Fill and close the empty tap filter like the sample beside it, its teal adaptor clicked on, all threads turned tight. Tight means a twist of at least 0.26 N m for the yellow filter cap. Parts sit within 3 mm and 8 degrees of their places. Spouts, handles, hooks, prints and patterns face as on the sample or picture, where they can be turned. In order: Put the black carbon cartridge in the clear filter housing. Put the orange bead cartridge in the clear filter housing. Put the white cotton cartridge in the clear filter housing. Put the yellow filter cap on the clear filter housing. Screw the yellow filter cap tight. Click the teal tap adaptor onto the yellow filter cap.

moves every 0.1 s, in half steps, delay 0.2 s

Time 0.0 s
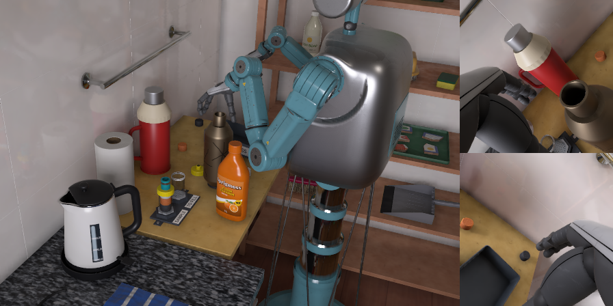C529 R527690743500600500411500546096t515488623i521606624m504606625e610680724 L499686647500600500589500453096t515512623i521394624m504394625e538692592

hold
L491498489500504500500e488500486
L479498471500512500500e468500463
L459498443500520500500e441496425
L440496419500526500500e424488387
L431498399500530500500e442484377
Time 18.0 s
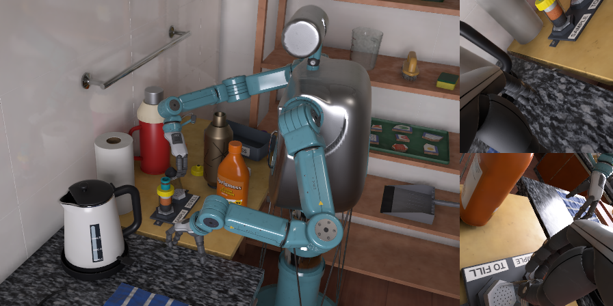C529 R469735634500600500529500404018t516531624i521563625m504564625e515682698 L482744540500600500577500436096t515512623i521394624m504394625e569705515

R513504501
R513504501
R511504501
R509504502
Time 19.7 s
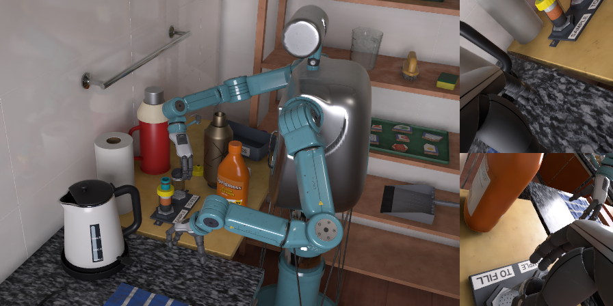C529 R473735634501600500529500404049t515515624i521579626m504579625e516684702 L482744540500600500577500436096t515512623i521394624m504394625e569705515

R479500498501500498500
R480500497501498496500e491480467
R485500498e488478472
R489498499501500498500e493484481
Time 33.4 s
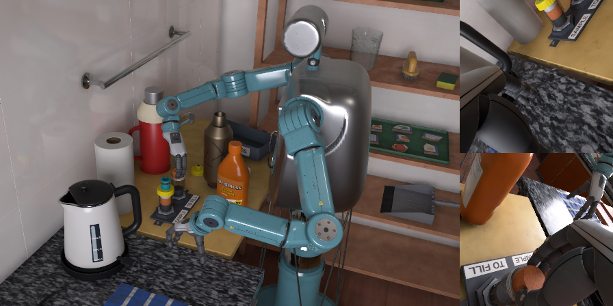C529 R468734634500600500530500405031t515523624i521569625m504570625e513677697 L482744540500600500577500436096t515512623i521394624m504394625e569705515

hold
R500502500
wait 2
Rt500505499i500497499m500498499
Rt500501500i500500501m500500501
Rt500499500i500501500m500501500
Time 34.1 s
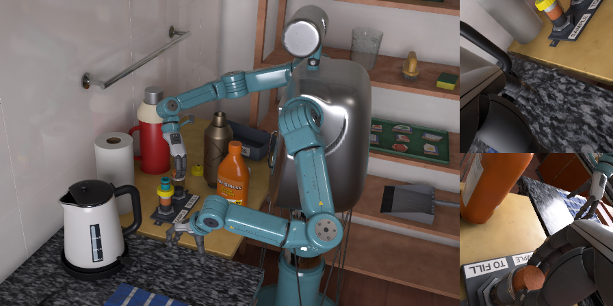C529 R468735634500600500530500405031t515523624i521569625m504569625e513677697 L482744540500600500577500436096t515512623i521394624m504394625e569705515

Rt500499500i500502500m500502500
R500502500500498500500t500498500i500502500m500503500
Rt500498500i500503500m500504500
Rt500493500i500507500m500510500
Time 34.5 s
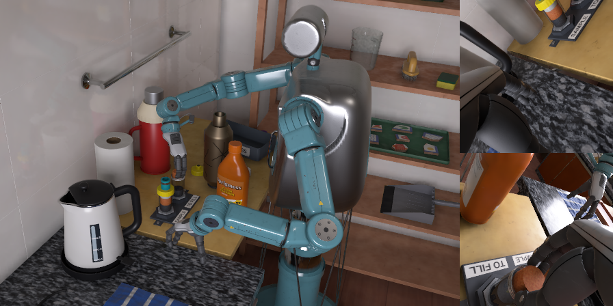C529 R468735634500600500530500405034t515521624i521570625m504570625e513677697 L482744540500600500577500436096t515512623i521394624m504394625e569705515

Rt500495500m500510500
Ri500505500m500506500
Rm500501500
Rm500498500
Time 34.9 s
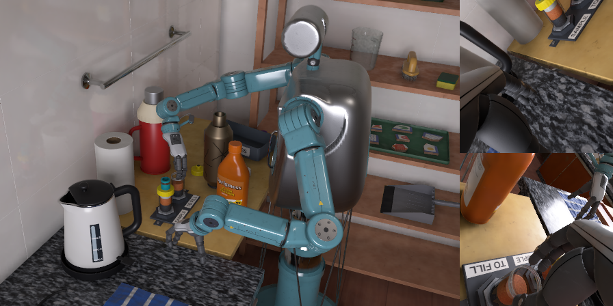C529 R468735634500600500531500405047t515516624i521576625m504579625e513677697 L482744540500600500577500436096t515512623i521394624m504394625e569705515

R499488502500502500500
R500466506500506500500
R501446525500518500500e503472555
R503434555500534500500e514466594
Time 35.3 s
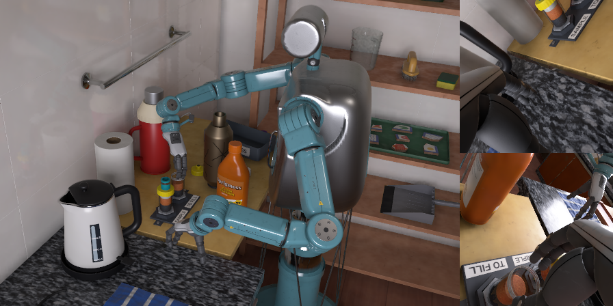C529 R468734634500600500531500405049t515515624i521578625m504579625e513677697 L482744540500600500577500436096t515512623i521394624m504394625e569705515

R511442588499546498500e533470624
R520464613498554499500e556480636
R529490623500556500500e574488635
R537508622500552500500e584494619
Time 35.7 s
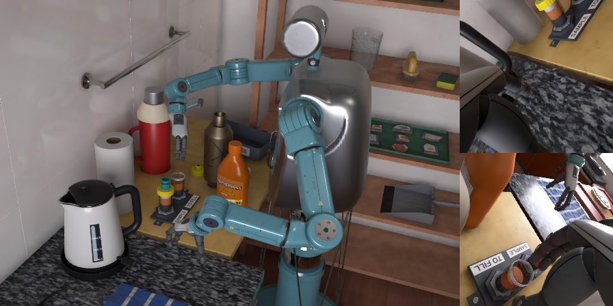C529 R469721648500600500504500400049t515515624i521578625m504579625e516671715 L482744540500600500577500436096t515512623i521394624m504394625e569705515

R546522618499546498500e592500605
R555532613499540498500e601502592
R566540606499536498500e606504578
R574546597500530500500e609502567
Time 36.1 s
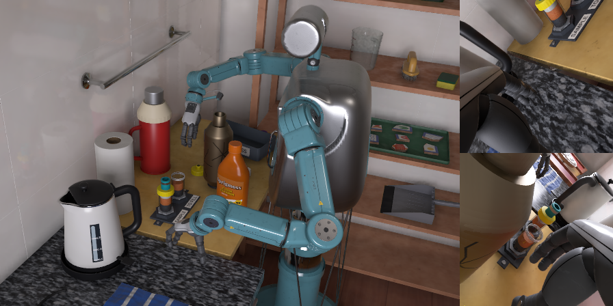C529 R477724673500600500468500405049t515515624i521578625m504579625e534669741 L482744540500600500577500436096t515512623i521394624m504394625e569705515

R582552583500524500500
R592556567502520499500
R603556541501514498500
R610552508
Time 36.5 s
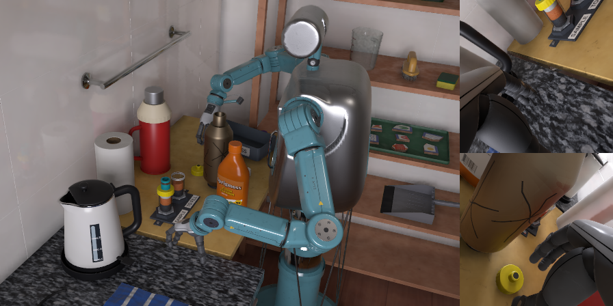C529 R494734693499600500448499414049t515515624i521578625m504579625e557670756 L482744540500600500577500436096t515512623i521394624m504394625e569705515

R607546475500500500500
R598538451500494500500
R582534439500492500500
R566534439500494500500
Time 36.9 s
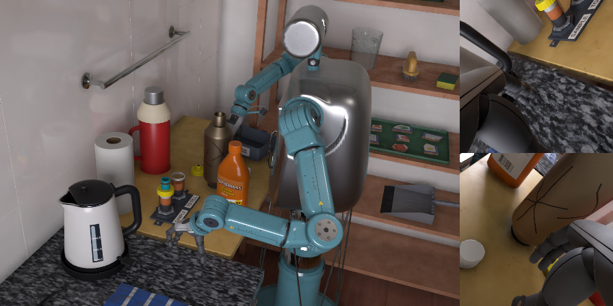C529 R516744693500600500445500416049t515515624i521578625m504579625e575671760 L482744540500600500577500436096t515512623i521394624m504394625e569705515

R544538452
R523544473499500498500
R509542489
R501534498500502500500
